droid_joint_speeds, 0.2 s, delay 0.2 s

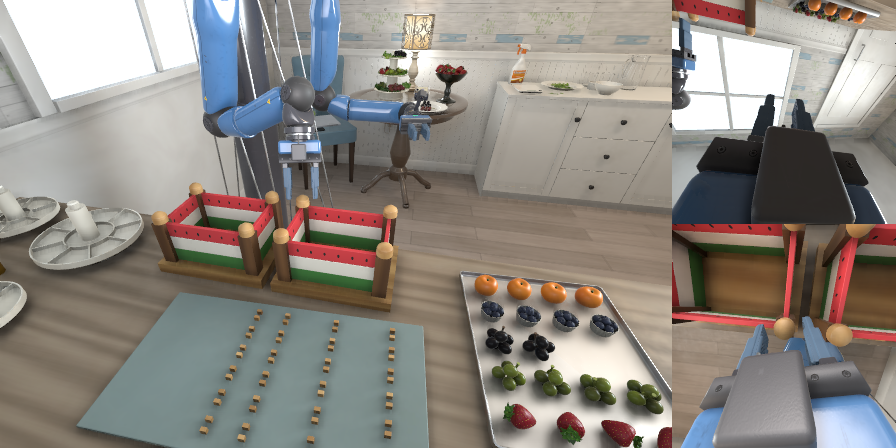R joints 2 -22 139 -18 -102 47, 327 -293 161, 22 -32 -92, -82 -57 0, 51. L joints 22 -13 102 90 -80 89, 452 130 201, 54 -84 0, 84 54 0, 27. Torso joints 763. Base. Camera 768 -806 539, -46 68 -57, 83 55 -1

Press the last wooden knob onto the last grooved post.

[0.24, 0.28, 0.09, 0.04, -0.29, -0.32, 0.00, 0.01, -0.01, 0.01, 0.00, -0.01, 0.00, 0.05, 0.000, 0.000, 0.000, 0.00]
